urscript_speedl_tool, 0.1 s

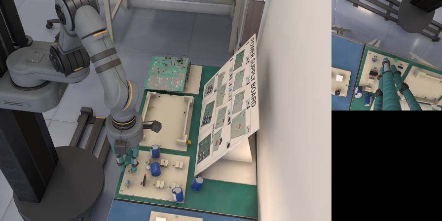R -112 925 634, -1 100 -2, -81 1 59, 25. Base. Camera 1775, 0 73 68, 100 0 0

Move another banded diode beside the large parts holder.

speedl(in_tool([-0.052, 0.001, -0.066, 0.00, 0.00, -0.42]), a=5)
rq_move(255)
set_base([0.000, 0.000, 0.00])
